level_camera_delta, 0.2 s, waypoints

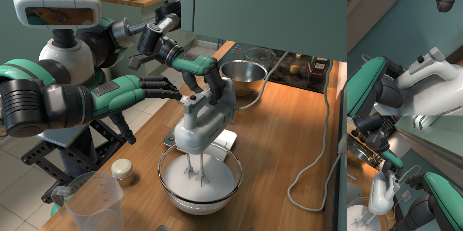R -46 311 409, 53 81 25, 62 -57 54, 96, tips 15 -13 123, 21 106 124, 4 106 125, -13 107 122, -28 104 102. L 97 360 535, 48 84 -25, -69 54 48, 0, tips 15 -41 121, 22 -53 122, 6 -47 120, -10 -44 55, -22 -42 51. Base. Camera 632, 0 61 80, 100 0 0

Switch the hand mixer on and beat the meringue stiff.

R499500501500500500500t500500500i500499500m501500500l500500501 L498497501499500500500t504469484i498511495m498519483r500500500l501501501 B500500500
